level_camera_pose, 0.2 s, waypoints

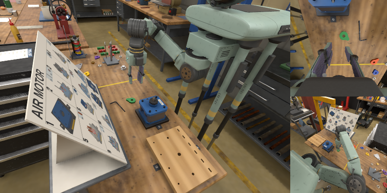R -21 422 640, 0 100 -1, -90 -1 -43, 39. Base. Camera 524, 4 64 77, 100 -7 0
R495605410500600499410499457039 B500500500

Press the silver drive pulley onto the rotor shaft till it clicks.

R490607424500600500411500454041
